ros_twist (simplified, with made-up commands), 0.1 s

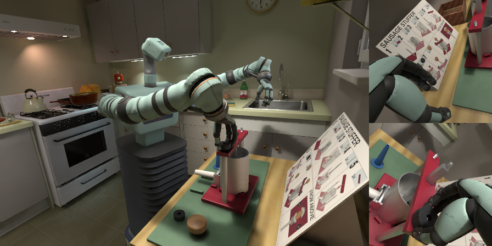R 634 -121 219, -1 0 -100, -2 100 0, 27, tips 13 18 104, 18 59 105, 3 58 105. L 509 302 261, -15 -31 -94, -91 42 0, 39, tips 13 -13 104, 18 -65 106, 4 -65 105. Base. Camera 976 -551 448, -74 61 -28, 65 76 -6

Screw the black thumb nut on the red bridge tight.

right_twist: {linear: {x: -0.002, y: -0.004, z: 0.004}, angular: {x: 0.00, y: 0.02, z: -0.89}}
right_gripper: {position: 0.010}
right_thumb: {thumb_x: 0.003, thumb_y: 0.008, thumb_z: -0.019}
right_index: {index_x: 0.000, index_y: -0.014, index_z: -0.012}
right_middle: {middle_x: -0.001, middle_y: -0.011, middle_z: -0.004}
left_twist: {linear: {x: 0.000, y: 0.000, z: 0.000}, angular: {x: 0.00, y: 0.00, z: 0.00}}
left_gripper: {position: 0.040}
left_thumb: {thumb_x: 0.000, thumb_y: 0.000, thumb_z: 0.000}
left_index: {index_x: 0.000, index_y: 0.000, index_z: 0.000}
left_middle: {middle_x: 0.000, middle_y: 0.000, middle_z: 0.000}
cmd_vel: {linear: {x: 0.000, y: 0.000}, angular: {z: 0.00}}
